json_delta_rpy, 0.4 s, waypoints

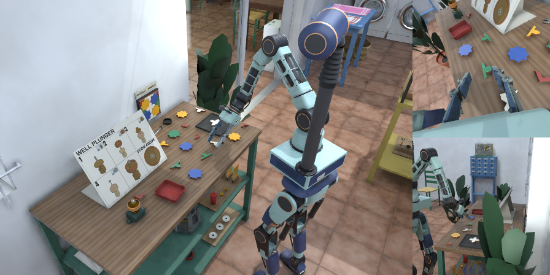R 432 217 91, -5 72 -69, 100 5 -1, 60. Base. Camera -627 1073 1153, 64 -48 -61, -60 -80 0

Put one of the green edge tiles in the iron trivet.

{"arm": {"position": {"x": 8.7, "y": 2.0, "z": -22.9}, "rotation": {"roll": -0.4, "pitch": -0.4, "yaw": -0.6}}, "base": {"forward": 0.2, "left": 0.6, "turn_left": 0.0}}
